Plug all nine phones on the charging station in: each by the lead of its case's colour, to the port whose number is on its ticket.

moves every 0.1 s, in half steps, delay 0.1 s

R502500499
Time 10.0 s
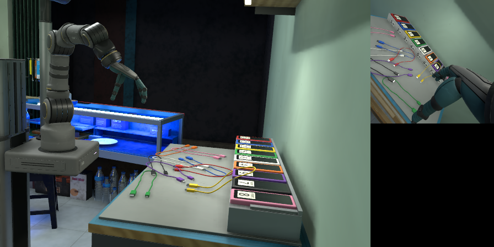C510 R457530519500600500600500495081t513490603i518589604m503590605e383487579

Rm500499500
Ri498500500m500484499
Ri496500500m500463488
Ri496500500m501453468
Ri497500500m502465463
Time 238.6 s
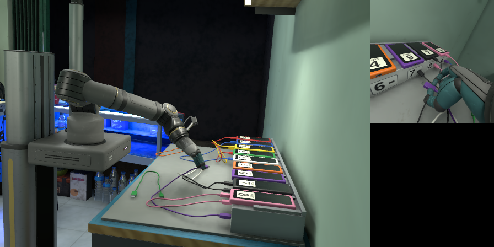C510 R521581508550586505512498401000t515532590i515554591m506537553e427521494

R539504466500564500500e593522524
R547504473501544502500e578520525
R550504480499524503500
R538504486
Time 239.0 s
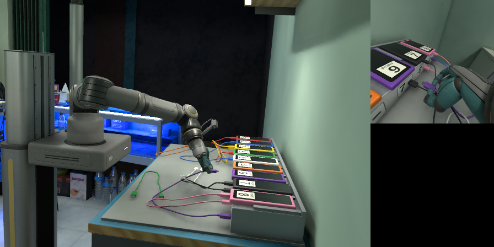C510 R529582502548587490482499402000t515532590i515554591m506537553e441525498

hold
R504498498499500498500
R500498500
hold
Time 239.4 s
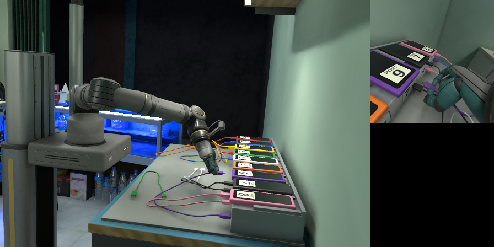C510 R531582501549587489480498402000t515532590i515554591m506537553e443525499

R503500501
R511500504503496505500
R520500506506492508500
R526500503507492510500
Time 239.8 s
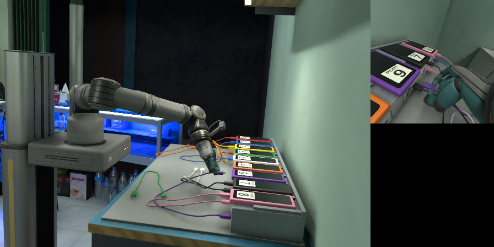C510 R533582502546588492483500401000t515532590i515554591m506537553e444525499

R524500500503494507500
R519500498503496505500
R513500500
R511500499
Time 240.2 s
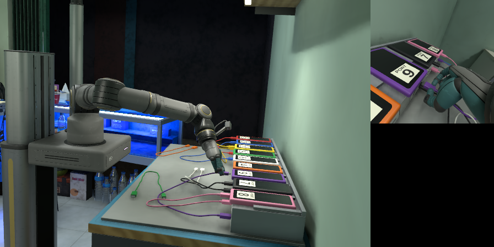C510 R536583502543590494486501401000t515532590i515554591m506537553e447526501

R510498498
R512498497
R513500498
R513500498
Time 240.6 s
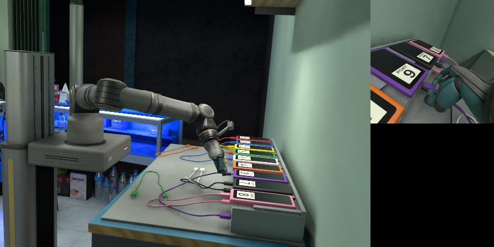C510 R538583502543590494486501401000t515532590i515554591m506537553e448526501

R512500497
hold
hold
hold
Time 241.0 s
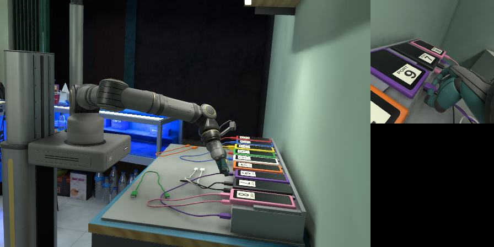C510 R539583501544590494485501401000t515532590i515554591m506537553e449526502

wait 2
R504500500t501508496i501492497m500501500
R504500500498502501500t503515491i503486493
R507500501498506501500t504519487i504481489
R507498501500510500500
R510498502502512499500t504519487i502480488
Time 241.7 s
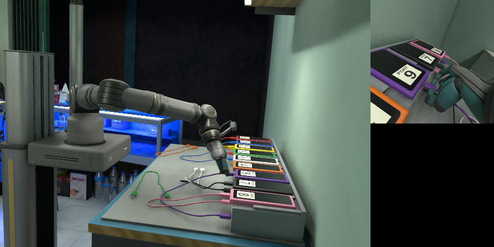C510 R540583501543590493483500401000t514533590i516554591m506538553e450526503

R512500501502514499500
R513500500504514498500i504480487
R513500500504512498500
R512500501504508498500
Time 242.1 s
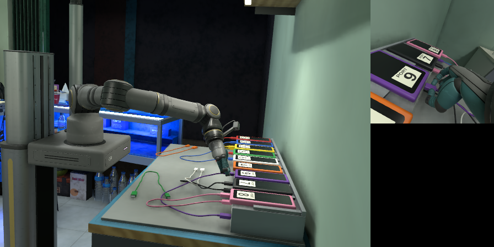C510 R541582501543590490474502403000t512533590i515554591m506538553e453527505

hold
hold
hold
R504500500t503510494i502489494
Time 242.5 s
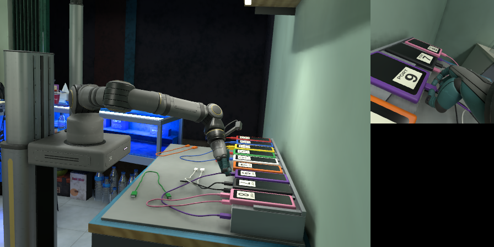C510 R541582501543590490472503404000t512533590i515554591m506538553e454527505

Rt499500500i500499500
R502500499t500499500i500501500
Rt500498500i500502500
R495502498499496498500t501498500i500502500e489508490
R488502499497492495500
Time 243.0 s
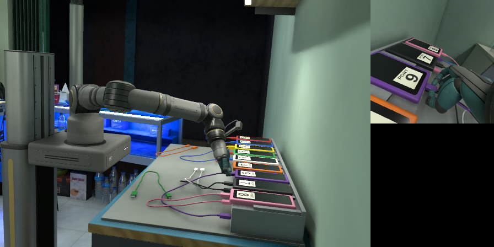C510 R541582501543590490473503404002t512532590i514556592m506538553e453527505

R477504498494484492500
R472504498493480490500i500498500
R477502498i500497500
R488500499498492496500
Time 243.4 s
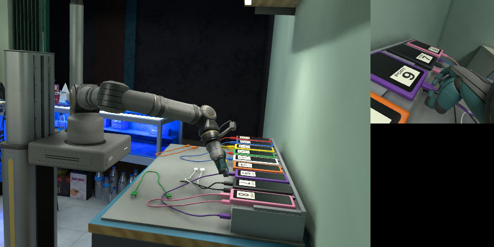C510 R538583501548587492482501402003t513531590i514556592m506538553e446527500

Rt501496501i500499500m500499504
Rt501495501m500499506
Rt501495501m500499506
Rt501502500i500497500m500500506
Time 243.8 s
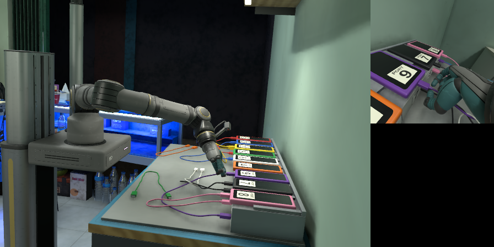C510 R537583501549587492484500401006t513527590i515554592m506537558e446527500

R498498501t501505500i501495500
Ri501495500
Ri501495500
Rt500502500i500495500
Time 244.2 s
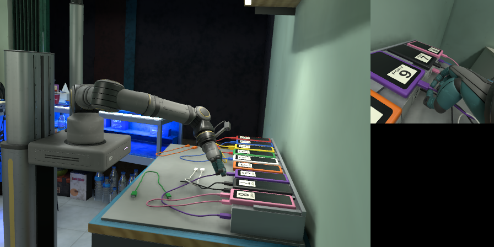C510 R537583501549587492484500401000t515531590i515549592m506537562e446527500

Rt500502500i500495500
Rt500501500i500500499
R503500501t501506497i502493496m500500499
R504500500t502513492i503486491m500500497
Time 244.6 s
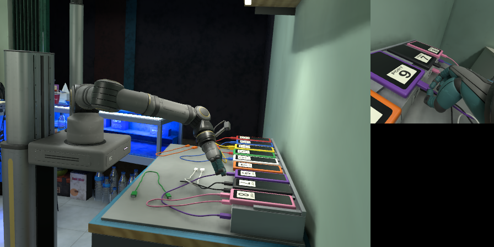C510 R537583501549587492484500401000t515532591i516547592m506537562e446527500

R506500499t503517488i504482488
R509500500500502500500t503517488m500500497
R513502498502506499500i504483487m500500497
R515502499505510497500
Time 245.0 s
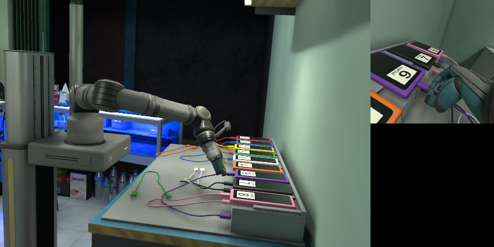C510 R537583501549587492483500401000t514533590i516545592m506537559e447527500

R517504499508512498500m500500497
R519504498508512498500
R519504498
Rm500500498
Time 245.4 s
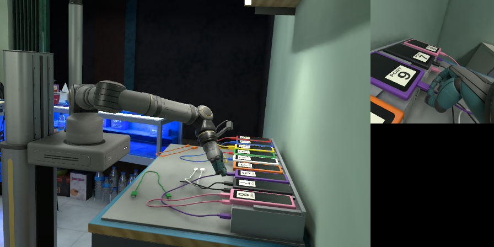C510 R537583501549587492475505403000t514533590i516545591m506537556e448528501

hold
hold
R509504500t503515491i503485490
R501504502t502505496i501495496m500500503
R500504500t501494500i499507500m499500505
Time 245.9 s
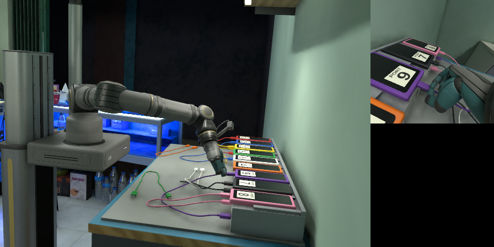C510 R537583501550586492475505403000t514533590i516545591m506537554e448528501

R498500501t500489502i498511501m499500505
R484488503t500487503i498512501
R469476508t501489502i499507500m500500502
R457468522499490503500t501497500i500502500m500500503e463484482
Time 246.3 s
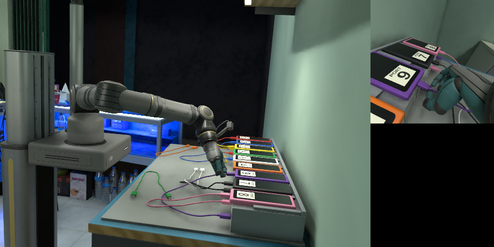C510 R536582502550586492476505403012t514522591i514557592m505537559e446526500

R459466539499476503500t500501499e458480482
R469474557500456504500e454480482
R481486567499440507500e455482484
R488496572497430508500e458488487
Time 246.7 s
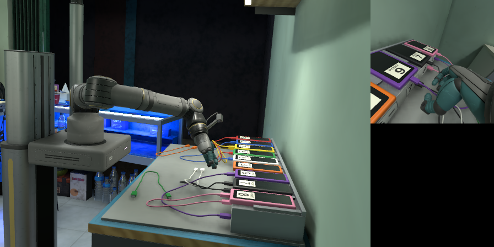C510 R529577509549587500492504400013t514521591i514557592m505537562e438523497

R491498575497428508500e461490488
R492498577497426508500e464494489
R492500577496426506500
R492500577494426507500
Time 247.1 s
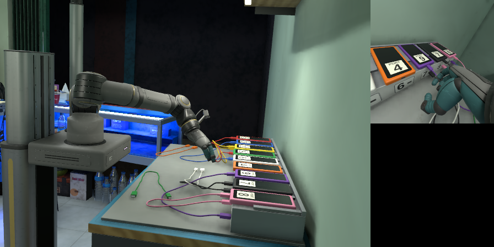C510 R527577523540590518536503407013t514522591i514557592m505537562e432521495

R492500577494426505500
R492500577494426505500e485498496
R492502577495426503500e489504496
R493510574495426503500e496508497
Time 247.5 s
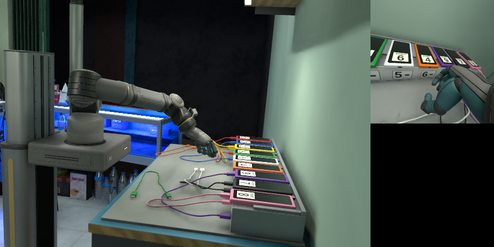C510 R525577539524592531577501436013t514522591i514557592m505537562e429520494

R494520571495428503500e504508498
R495534564494434501500e514512502
R496542557494442501500e521514503
R496550548496460500500e522524500
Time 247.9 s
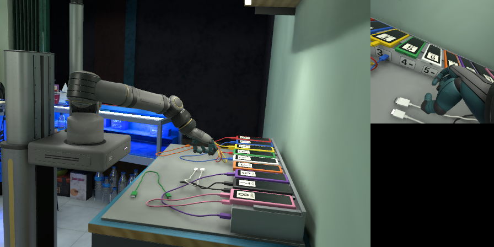C510 R524581550511593534595500468013t514522591i514557592m505537562e431522495

R497550539498478501500
R497536526500492500500
hold
hold
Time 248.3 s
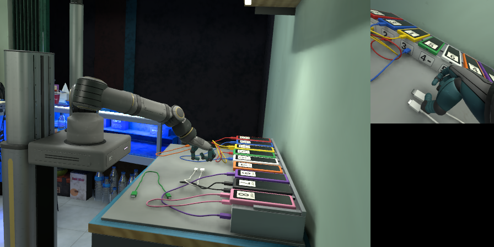C510 R523589556506594534598500482013t514522591i514557592m505537562e435526495

hold
hold
R504506518501498502500
R507516539501496502500
R511528555500494504500
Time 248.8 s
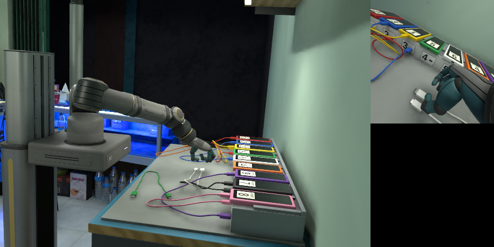C510 R523590558506594534598500483013t514522591i514557592m505537562e437526496

R511538555500494504500e548528517
R507542539e538532515
R503540516e519530507
R500526491e499514498
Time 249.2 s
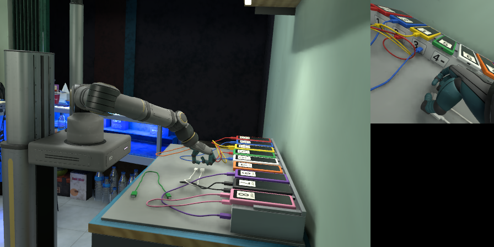C510 R524596567502594534599503486013t514522591i514557592m505537562e444531498

R497512475e486502493
R496502464e477494489
R493500461e472492487
R495500462e475492490
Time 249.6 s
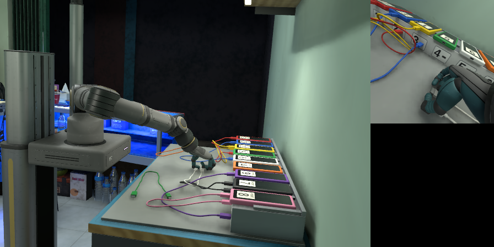C510 R524599562503594534599503486013t514522590i514557592m505537562e441531497

R494502465e475494490
R498502477
hold
hold
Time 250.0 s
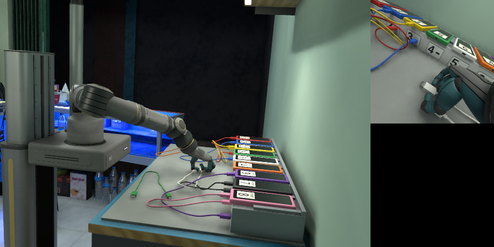C510 R523599557503594534599503486012t515522590i514557592m505537562e438530496

hold
hold
hold
Ri500499500
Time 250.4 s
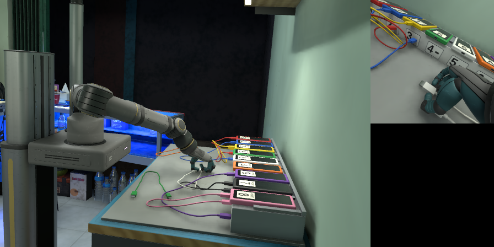C510 R523599557502594534599503486012t515522590i514557592m505537562e438530496

hold
Rt499500500
hold
hold
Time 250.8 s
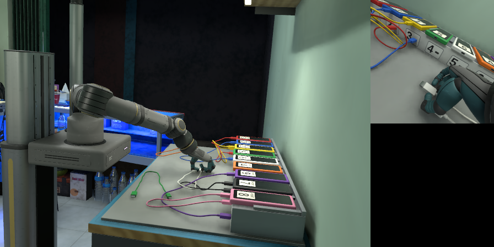C510 R523599557502594534599503486012t514522590i515556591m505537562e438530496

Rt499502500i500498500
Rt500505500i500495500
hold
R499502498i501495500
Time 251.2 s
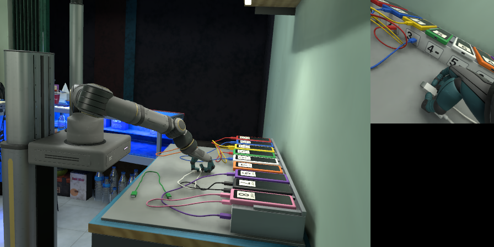C510 R523599557502594534599503486007t514525590i515553592m505537562e438530496

Rt500502500i500495500
Rt500499499i500498499
Rt500502498i501496498m500500498
R500502500t500506497i501494496m500500497
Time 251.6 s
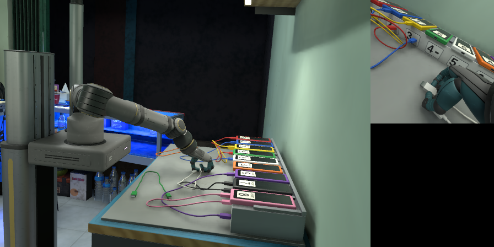C510 R523599557503594534599503486006t515525590i515551591m505537562e438530496

R500498500
R501482497t500505499i501495499m500500497
R502462495t500502499i500497499
R502444486500514500500m500500497
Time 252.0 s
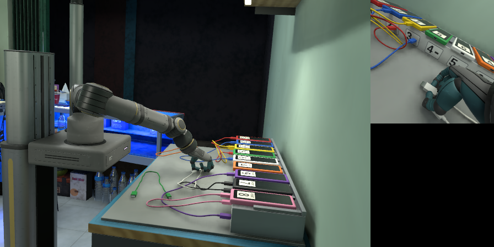C510 R523597557503594534599503486005t515526590i515551592m505537558e437528496

R500436478500530500500e481470498
R499438470500548500500m500500498e484478499
R499442461499560498500e489482501
R498454450499568498500t501503499m500501499e495480503
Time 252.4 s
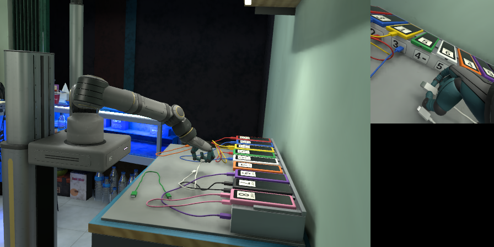C510 R523586552511594532592502462005t515526590i515551591m505537555e434523495

R499464443499572498500e502484504
R500476436499574498500i501496498m500501499e510488506
R501486433499574498500t500505499i501495498m500500499e517492507
R500496431497572499500t500505498i501494497m500500499e522496509
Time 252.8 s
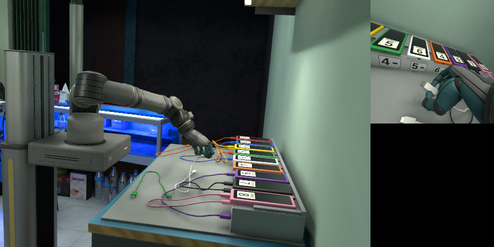C510 R524581541525594524567501426006t515526590i515550591m505538554e435521496

R500502429498572501500t500506498m500500499e528498511
R500512431498572501500t500507497i501493496e532504511
R502518435498572501500m500500499e541508516
R504534443497572499500t501508497i502492496e548524517
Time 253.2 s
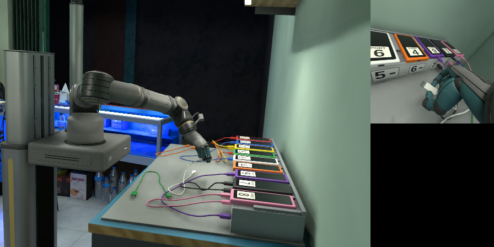C510 R524582528532594511529501404006t515526590i515551591m505538553e440521498

R508544452497572499500
R520548464498566501500
R534544473498556501500t501507498i501493497
R546536480498536501500t501507497i501492496
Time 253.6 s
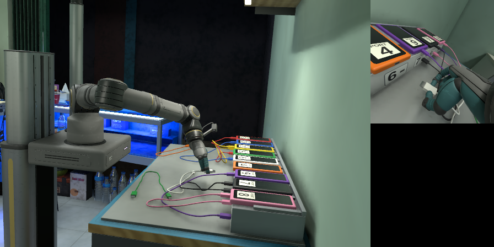C510 R527590520534594496488500401005t515526590i516550592m505538553e451527503

R549526486
R538514491
Ri500492496
Rt500506498i500493497
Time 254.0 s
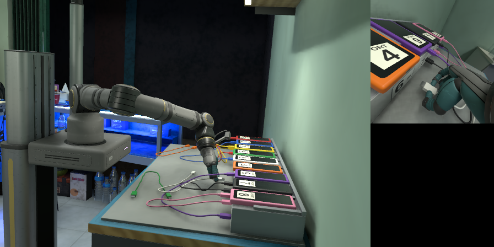C510 R534594518533594493480499402005t515526590i516550592m505538553e457530508

Rt500504499i500495498
Rt500503499i500496498
R502498499m500500501
R513498498500496500500i501496498
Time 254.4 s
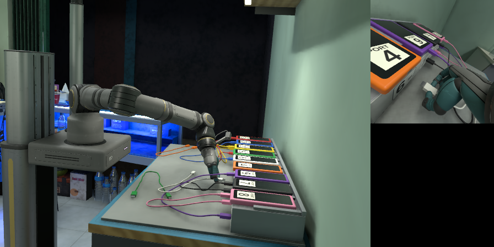C510 R534594518533594493481499402006t515526590i515550592m505538553e457530508

R525498497500490500500
R533498495500488500500
R531498494498490501500
R522498496e508506507
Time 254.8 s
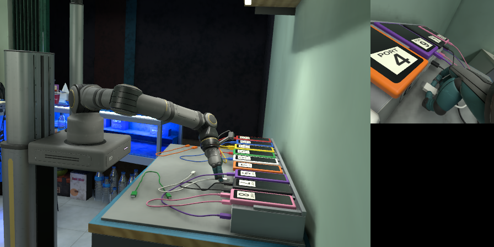C510 R539594517533594495486499401006t515526590i515550592m505538554e458530509

R516498497e507510506
R512500497
R508500498
hold
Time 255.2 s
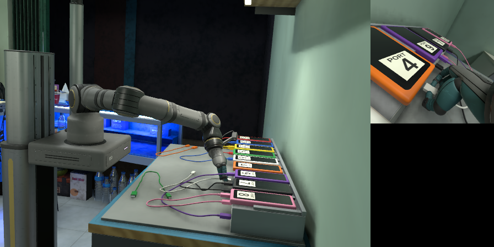C510 R541594517533594494487498401006t515526590i515550592m505538554e460531510

Rt501504499m500500501
Ri501495497
Rt501505498i501494497m500500499
Rt501506498
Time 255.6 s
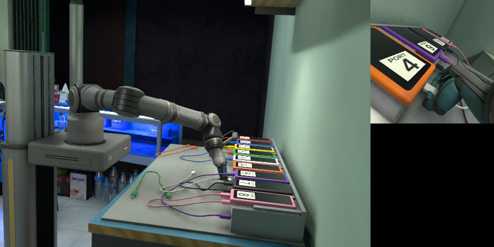C510 R541594517533594494487498401006t515526590i515550592m505538554e460531510

Rt501509497i501492496
R504500498t502515493i503486491m500500501
R504500498500502500500t504522487i505480485m500500501
R506498499500506500500
R506498499500510500500t504522487i505479485m500500499
R511498499500514500500
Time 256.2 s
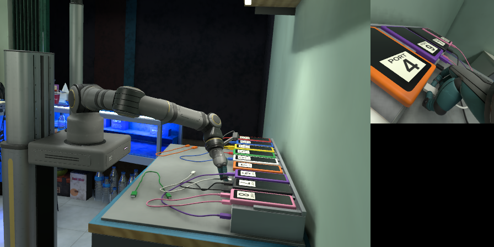C510 R541593517533594494485498401005t514526590i515550592m505538554e461532511

R512498497502518499500
R514498498504518498500
R514500498504518498500
R513500498504512498500
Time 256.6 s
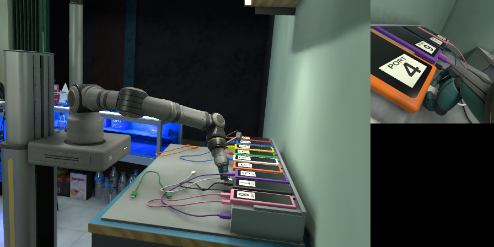C510 R542593517532594492476500403005t513526591i515550592m505538553e463533514

R508500498
hold
hold
R504500498t504513493i503487492
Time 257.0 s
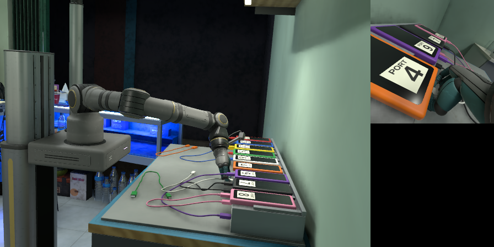C510 R543593517533594491472501404005t513526591i515550592m505538553e464533514

R502500499t500501500i500498500
R497500499499498498500t500499500i500501500
R491502500497496495500t500498500i500502500
R485504501496492486500t501498500i500502500
